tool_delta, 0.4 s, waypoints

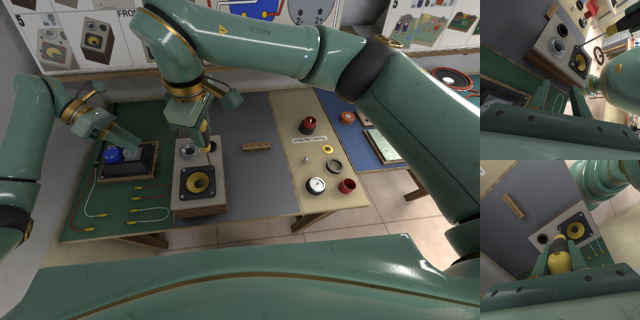R -85 320 254, 1 100 0, -24 0 -97, 31. L -299 409 294, 72 67 -19, 27 -52 -81, 40. Base. Head -5 59. Camera 595, 0 86 51, 100 0 0

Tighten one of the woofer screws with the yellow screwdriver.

R500501497499499500469 L499499500499500501500 B500501500 E503499
